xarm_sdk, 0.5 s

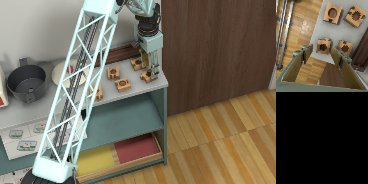R 711 -523 70, 0 0 -100, 98 21 0, 72. Camera -590 -135 1521, 62 -15 -77, -30 -95 -5
arm.set_servo_cartesian([710.7, -523.3, 70.2, 179.8, 0.0, 102.0])
arm.set_gripper_position(348)

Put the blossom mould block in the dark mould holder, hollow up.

arm.set_servo_cartesian([715.4, -520.5, 38.7, 179.9, -0.1, 102.0])
